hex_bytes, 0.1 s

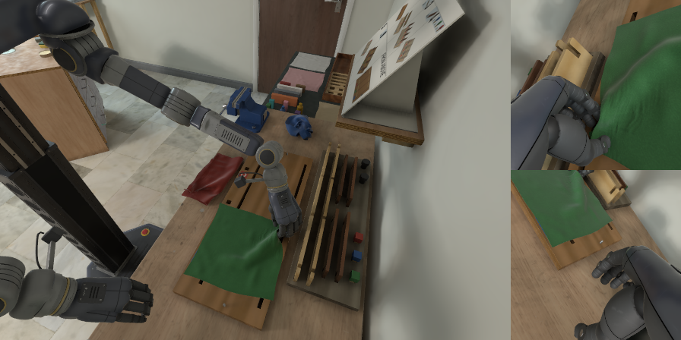R -272 598 156, 0 100 1, 99 0 17, 64, tips 15 7 124, 21 86 125, 4 86 125, -13 86 122, -28 89 109. L 79 681 386, 0 100 0, -42 -1 91, 19, tips 15 -30 124, 21 -64 125, 4 -64 125, -12 -65 122, -28 -67 109. Base. Camera 720, 1 74 68, 100 -1 0

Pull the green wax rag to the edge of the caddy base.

800800800800800800559800800800800800800800800800800800800800800800800800800800800800C597FE8128018007EC8018007EE8008007EA8008007EA800800800800
